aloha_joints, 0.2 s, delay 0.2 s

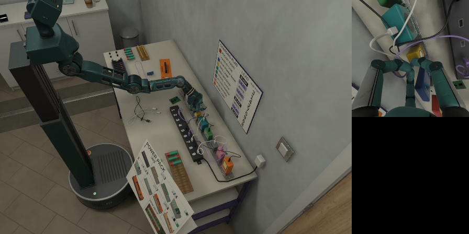R joints 13 54 43 -32 -53 -123, 729 -199 97, 29 -5 -95, -53 82 -21, 3, tips 0 -7 135, 10 6 152, -9 5 137. Torso joints 684. Base. Camera 221 -1145 1298, 22 60 -77, 94 -34 1
[0.232, 0.942, 0.745, -0.563, -0.918, -2.154, 0.02, 0.000, -0.007, 0.135, 0.010, 0.006, 0.152, -0.009, 0.005, 0.137, 0.684, 0.000, 0.000, 0.000]

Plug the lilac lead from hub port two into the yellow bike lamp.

[0.236, 0.944, 0.703, -0.572, -0.892, -2.139, 0.00, 0.000, 0.004, 0.127, 0.010, 0.006, 0.153, 0.007, -0.004, 0.123, 0.683, 0.000, 0.000, 0.000]
